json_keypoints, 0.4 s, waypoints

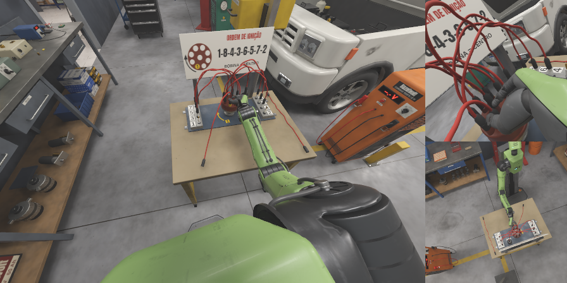R 705 -327 163, 81 39 -44, 41 -91 -4, 5, tips 19 36 123, 18 68 126, 6 45 63, -10 43 56. Base. Head -18 56. Camera 118 -22 700, 53 -17 -83, -31 -95 0
{"arm": {"points": [607.7, -373.2, 216.6, 699.6, -315.4, 164.0, 709.9, -338.3, 162.9], "thumb": [18.8, 36.2, 122.8], "index": [18.2, 68.0, 126.0], "middle": [6.3, 44.7, 63.0], "ring": [-10.2, 42.9, 56.3]}, "base": [0.0, 0.0, 0.000], "head": [-0.315, 0.977]}

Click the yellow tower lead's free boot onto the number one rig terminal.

{"arm": {"points": [566.2, -389.5, 231.9, 653.3, -331.8, 170.3, 668.8, -363.6, 172.6], "thumb": [15.2, 25.3, 124.1], "index": [15.2, 68.0, 125.0], "middle": [6.3, 43.4, 73.5], "ring": [-10.2, 40.8, 65.4]}, "base": [0.2, 0.0, -0.001]}
